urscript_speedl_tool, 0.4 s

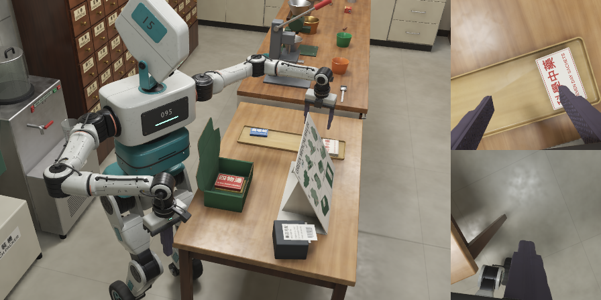R -155 1091 1001, 0 100 0, -74 0 -67, 0. L 442 1103 1792, 6 99 15, 91 1 -41, 94. Base. Camera 2033, 1 58 82, 100 -2 0

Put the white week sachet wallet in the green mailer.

speedl(in_tool([0.000, 0.000, 0.000, 0.00, 0.00, 0.00]), a=5) # right
rq_move(255) # right
speedl(in_tool([-0.018, 0.130, 0.080, 0.10, 0.00, -0.60]), a=5) # left
rq_move(68) # left
set_base([0.000, 0.000, 0.000])
